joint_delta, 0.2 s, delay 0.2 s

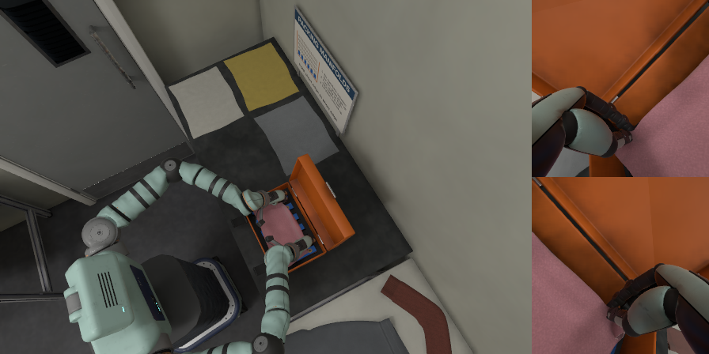R joints 108 46 -112 91 -144 58 -97, 636 -125 71, 15 -1 -99, 99 -7 15, 0, tips 14 40 102, 19 47 105, 4 45 103. L joints 85 38 -75 83 62 -74 91, 649 63 71, 15 -1 -99, -99 7 -15, 0, tips 13 -41 102, 19 -47 106, 3 -45 105. Torso joints 225. Base. Camera 494 -236 1319, 12 31 -94, 84 -53 -7

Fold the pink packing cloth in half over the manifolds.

R483492499490464496526500t502520488i497481491m500494497 L487491496490463514512500t503480488i496520491m501508496
